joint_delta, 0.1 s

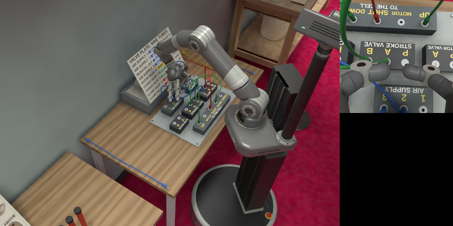R joints 42 46 -18 91 -26 97 -136, 290 -378 1022, -43 42 -80, 70 71 0, 16, tips 0 -21 158, 30 125 157, 0 19 160, -30 125 157. Torso joints 861. Base. Camera 664 963 2344, -14 -66 -74, -98 20 0

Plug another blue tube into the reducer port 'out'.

R499476498501481529488501t500500500i500500500m500500500r500501500 B500500500
